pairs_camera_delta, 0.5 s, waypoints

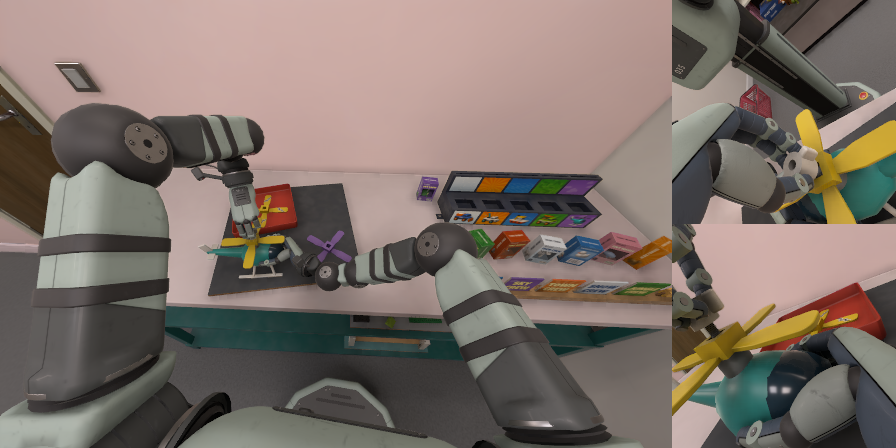R -197 75 621, -98 16 9, -6 -76 65, 66, tips 13 0 104, 17 77 106, 3 80 105, -10 76 102. L -212 18 551, 0 65 76, -33 -72 61, 12, tips 13 -24 104, 21 -50 105, 6 -48 105, -9 -36 47. Base. Head 8 49. Camera 592, 0 -65 -76

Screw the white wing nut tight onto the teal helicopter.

R: position x=+0 y=-1 z=+0 rotation rx=-0.2 ry=+0.1 rz=+0.0 grip=-15 thumb thumb_x=+2 thumb_y=+31 thumb_z=-3 index index_x=-1 index_y=-18 index_z=+0 middle middle_x=+0 middle_y=-9 middle_z=+0 ring ring_x=+1 ring_y=-4 ring_z=+0 | L: position x=-2 y=+2 z=+3 rotation rx=-0.1 ry=+35.1 rz=+40.7 grip=-12 thumb thumb_x=+1 thumb_y=-18 thumb_z=-7 index index_x=-2 index_y=+9 index_z=-4 middle middle_x=-1 middle_y=+9 middle_z=-4 ring ring_x=+0 ring_y=+0 ring_z=+0 | base forward=+0 left=+0 turn_left=+0.0
